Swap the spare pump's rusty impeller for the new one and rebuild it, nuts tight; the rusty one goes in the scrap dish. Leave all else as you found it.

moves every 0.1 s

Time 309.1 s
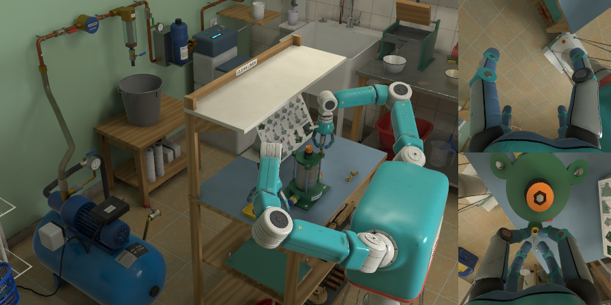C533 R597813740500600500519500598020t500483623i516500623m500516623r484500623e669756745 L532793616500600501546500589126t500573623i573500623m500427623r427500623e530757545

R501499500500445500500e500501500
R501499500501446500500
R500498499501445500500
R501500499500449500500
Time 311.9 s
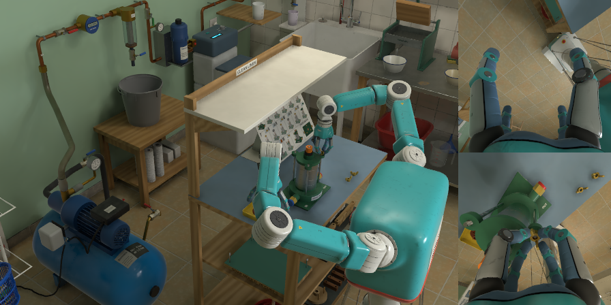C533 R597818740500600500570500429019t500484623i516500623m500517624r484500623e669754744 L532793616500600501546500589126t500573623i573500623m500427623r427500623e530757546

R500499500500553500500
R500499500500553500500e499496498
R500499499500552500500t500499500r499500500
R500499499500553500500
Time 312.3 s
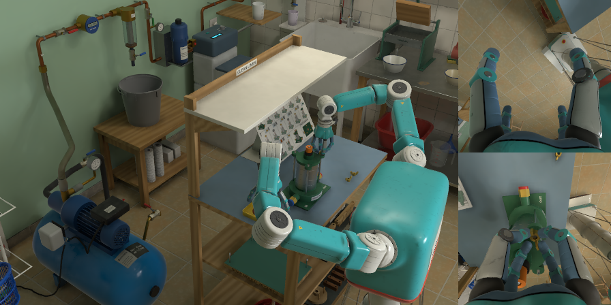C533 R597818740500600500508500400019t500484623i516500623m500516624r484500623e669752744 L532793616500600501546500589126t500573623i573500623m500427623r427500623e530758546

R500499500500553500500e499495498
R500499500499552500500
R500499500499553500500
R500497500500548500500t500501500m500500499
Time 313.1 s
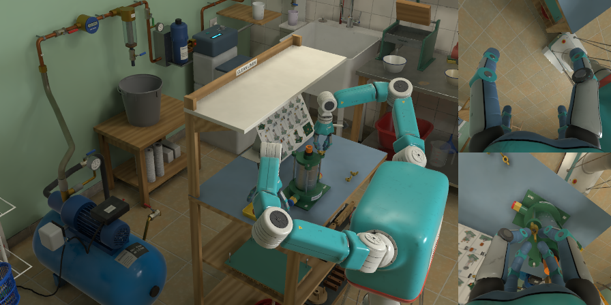C533 R596813740500600500428500430019t500483623i516500623m500516623r484500623e669750742 L532793616500600501546500589126t500573623i573500623m500427623r427500623e530757546

R501498500501446500500e500503501
R501499500500445500500
R501499500500445500500
R501498500501446500500
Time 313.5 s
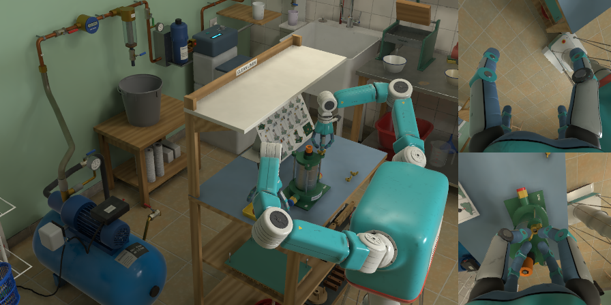C533 R596813740500600500502500400020t500484623i516500623m500517623r484500623e669751743 L532793616500600501546500589126t500573623i573500623m500427623r427500623e530758546

R501498500501446500500e500502501
R501499499500445500500
R500499499500444500500
R501499500500445500500
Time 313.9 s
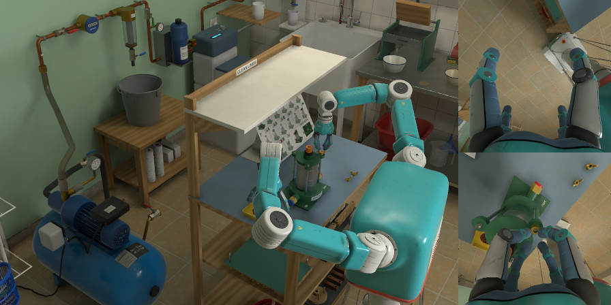C533 R596813740500600500574500433020t500484623i516500623m500517623r484500623e669753744 L532793616500600501546500589126t500573623i573500623m500427623r427500623e530758546

R501499500500446500500e501501501
R501499500500445501500
R500498499501444501500
R501499500501445500500
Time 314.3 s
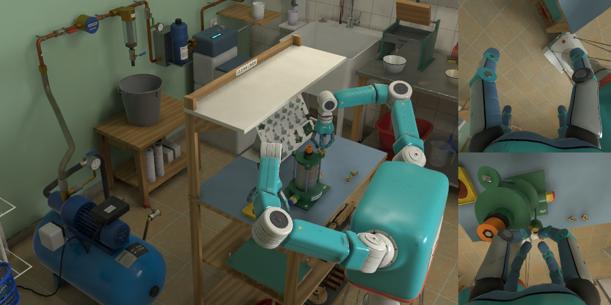C533 R596813740500600500600500509020t500484623i516500623m500517623r484500623e669754745 L532793616500600501546500589126t500573623i573500623m500427623r427500623e530757545

R501499500500446500500e500502501
R501498499500445500500
R501498499501445500500
R501499500501446500500
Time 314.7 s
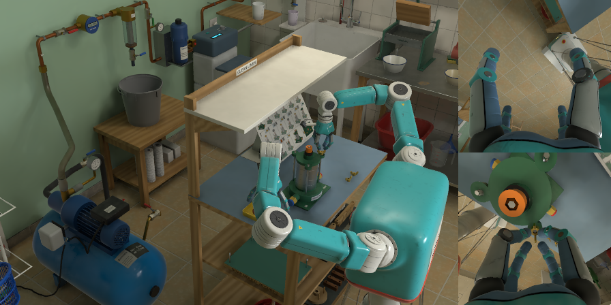C533 R596813740500600500561500579020t500484623i516500623m500517623r484500623e669756745 L532793616500600501546500589126t500573623i573500623m500427623r427500623e530757545

R501499500500445500500e500501500
R501498500500445500500
R500498499500445500500
R501499500500446500500
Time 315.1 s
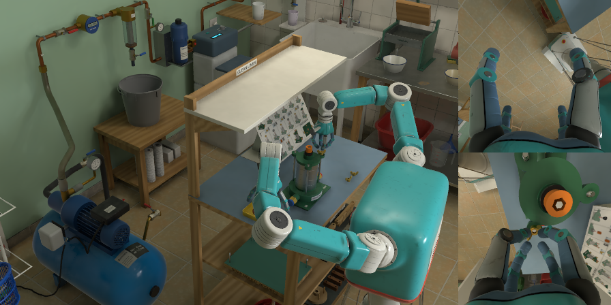C533 R596813740500600500484500599020t500484623i516500623m500517623r484500623e669757746 L532793616500600501546500589126t500573623i573500623m500427623r427500623e530758546

R501499500500445500500
R501500499501448500500e500500500
R501509499501468500500
R500516499500488500500
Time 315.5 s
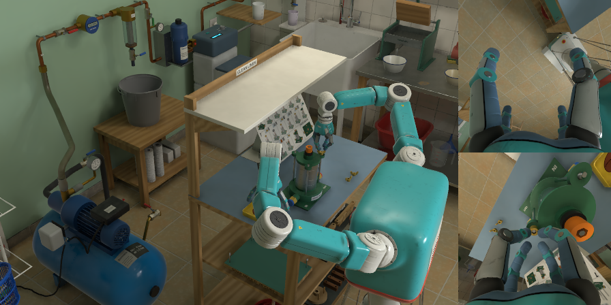C533 R596814740500600500427500568020t500484623i516500623m500517623r484500623e669758746 L532793616500600501546500589126t500573623i573500623m500427623r427500623e530757546

R501513500
hold
hold
hold
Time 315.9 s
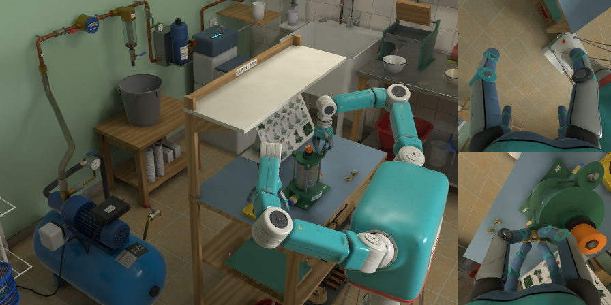C533 R596818740500600500424500565020t500484623i516500623m500517623r484500623e669759746 L532793616500600501546500589126t500573623i573500623m500427623r427500623e530758546

R500499500500522500500
R500499500500544500500
R501499499500551500500
R501498499500552501500e501496498
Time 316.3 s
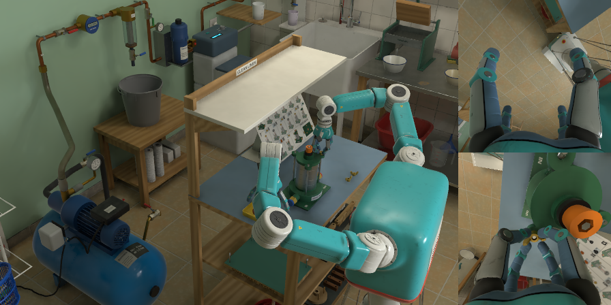C533 R597819740501600500466500594020t500484623i516500623m500517623r484500623e669759746 L532793616500600501546500589126t500573623i573500623m500427623r427500623e530758546

R500498500500552501500r500500501
R500498499499552500500
R501498499499553500500
R501499499500552500500r501500500e500496499
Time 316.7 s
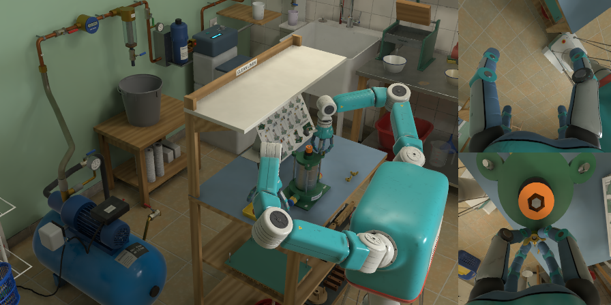C533 R596818740500600500542500591020t500484623i517500623m500517623r483500624e669758746 L532793616500600501546500589126t500573623i573500623m500427623r427500623e530758546

R501499499500552500500
R500498499500552500500
R500499499500553500500
R500498499500553500500e500495498
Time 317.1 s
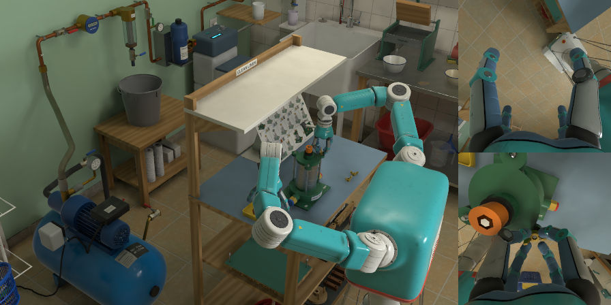C533 R597818740500600500594500535018t500485623i517500623m500517623r484500624e669756746 L532793616500600500546500589126t500573623i573500623m500427623r427500623e530757545

R500498500500553501500r501500499
R500499499499552500500
R501499499499552500500
R500498500500553500500i498500500e499496498
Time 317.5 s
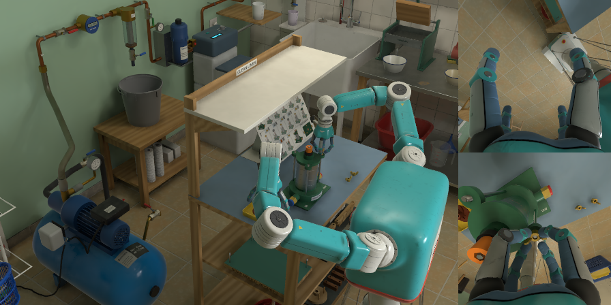C533 R597818740500600499595500468019t500484623i517500623m500517623r484500623e669755745 L532793616500600501546500589126t500573623i573500623m500427623r427500623e530757545

R501498500500552500500
R501498499500552500500
R501499500500553500500i498500499e499495498
R501499499499552500500i498500499
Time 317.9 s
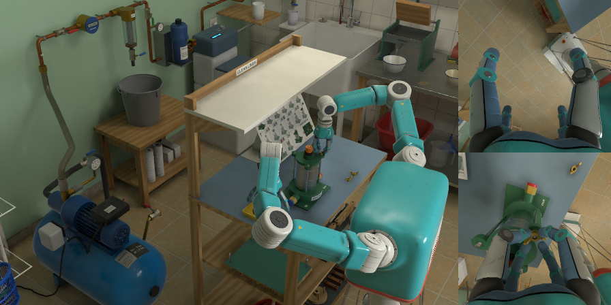C533 R597818740500600500536500407019t500484623i517500624m500517623r484500623e669753744 L532793616500600501546500589126t500573623i573500623m500427623r427500623e530757546

R500498499499552500500i498500499
R501498499500553500500
R501498499500552500500e499495497
R501498499499553500500
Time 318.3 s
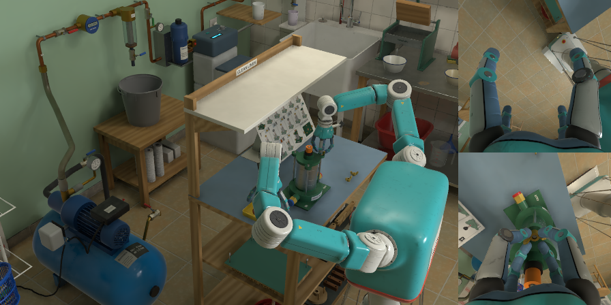C533 R597818740500600500459500409019t500484623i517500623m500517623r484500623e669752743 L532793616500600500546500589126t500573623i573500623m500427623r427500623e530758546

R500498499499552500500i498500499
R500498499500548500500
R500498499500523500500
R501498499500498500500
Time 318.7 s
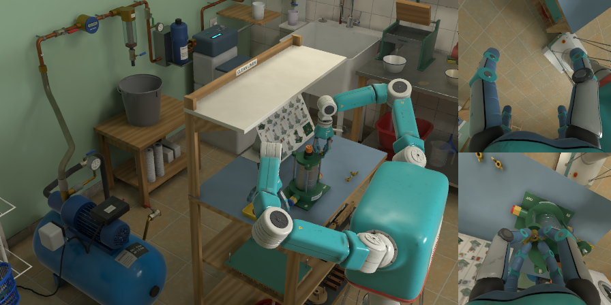C533 R597818739500600500415500448019t500484623i516500623m500517623r484500623e669751743 L532793616500600501546500589126t500573623i573500623m500427623r427500623e530758546

R501499500500492500500
R501499500500496500500r500500501
Ri500500499
Ri501500500
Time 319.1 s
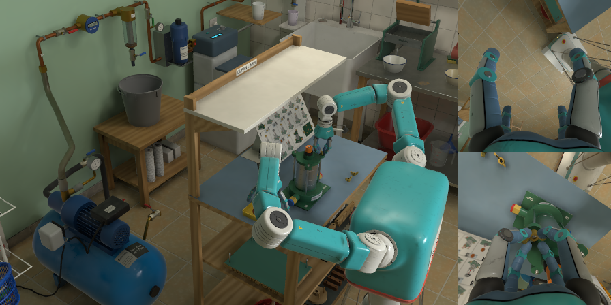C533 R597818740500600500419500441019t500484623i515500623m500517623r484500624e669751743 L532793616500600501546500589126t500573623i573500623m500427623r427500623e530758546

R500497500t500497500i503500501m500502501r498500500
R500490500i503500501
R502482500500499500500m500502500
R508477502500493500500m500501500
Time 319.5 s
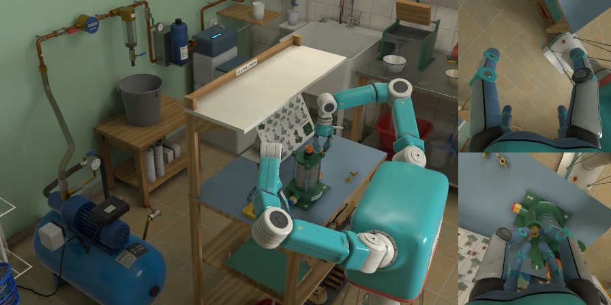C533 R597814740500600500419500441024t500481623i518500623m500518623r482500624e669751743 L532793616500600501546500589126t500573623i573500623m500427623r427500623e530758546

R516477505500485500500e517498498
R529486512500472500500e529506499
R539498517501459500500e538517501
R543511519501451500500e541523500
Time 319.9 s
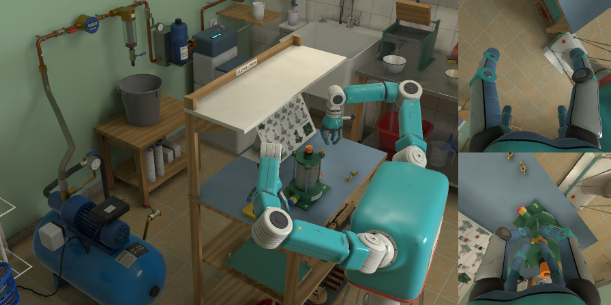C533 R605809744500600500441500419024t500481623i519500623m500518623r482500624e681754743 L532793616500600501546500589126t500573623i573500623m500427623r427500623e530758546

R541519518500448500500e538523498
R536529515500447500500e532522497
R531537513501447500500
R525542510501448500500
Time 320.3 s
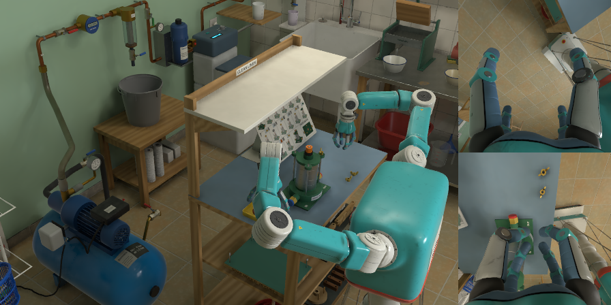C533 R622819752500600499514500401024t500481623i519500623m500519623r482500624e695763742 L532793616500600501546500589126t500573623i573500623m500427623r427500623e530757546

R522545509501450500500
R520546508501452500500
R519546508501453500500
R516545507501461500500
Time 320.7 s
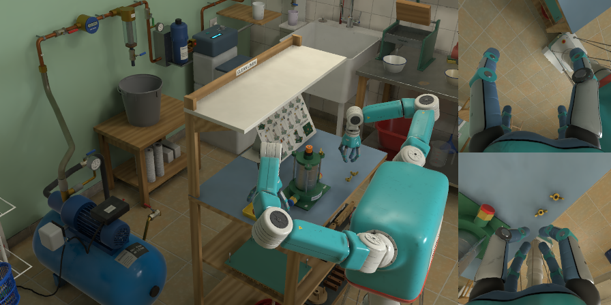C533 R632842756500600500583500444024t500481623i519500623m500519623r482500624e700767741 L532793616500600501546500589126t500573623i573500623m500427623r427500623e530758546

R512543505500472500500
R507535503500483500500
R503523501
R501510500501498501500
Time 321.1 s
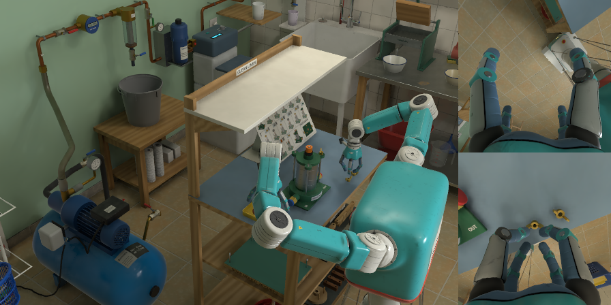C533 R635856758500600499595499469024t500481623i519500623m500519623r482500624e697768743 L532793616500600501546500589126t500573623i573500623m500427623r427500623e530758545

hold
R501498500500500500500
R501498500
R500500500t500498500i502500500m500502500r498500500
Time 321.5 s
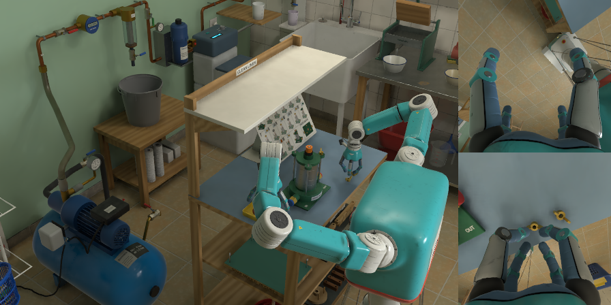C533 R635858758500600500595500469024t500481623i519500623m500519623r482500624e697768743 L532793616500600501546500589126t500573623i573500623m500427623r427500623e530758546

R500506500
R501513500500499500500t500499500
R501518500500498500500
R501520500500498500500
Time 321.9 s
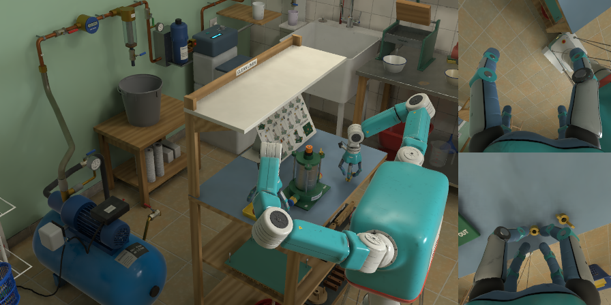C533 R635864758500600500596500471028t500479623i520500623m500520623r480500624e694768744 L532793616500600501546500589126t500573623i573500623m500427623r427500623e530758546

R501516500e492505505
R501509500e496505503
R501504500e497504502
hold
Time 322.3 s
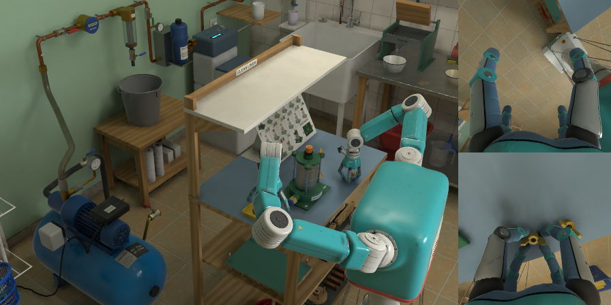C533 R635869758500600499596500472028t500479623i520500623m500520623r480500624e691770746 L532793616500600501546500589126t500573623i573500623m500427623r427500623e530757545

hold
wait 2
Rt500505500i495500500m500496500r505500500
Ri494500500m500495500r506500500
Rt500505500m500495500r506500500
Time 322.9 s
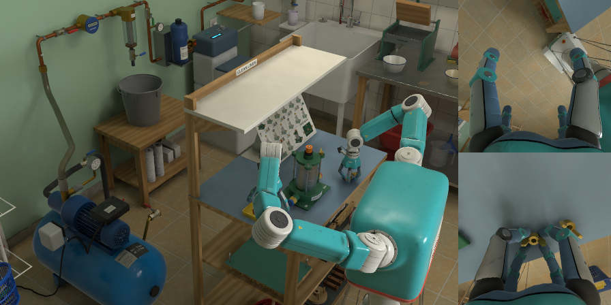C533 R635869758500600499596500472022t500483623i518500624m500518623r483500624e691770746 L532793616500600501546500589126t500573623i573500623m500427623r427500623e530757545

Rt500505500i494500500m500494500r507500500
Rt500505500i494500500m500495500r507500500
Ri494500499m500494500r503500499
Rt500503498m500496498r506500497
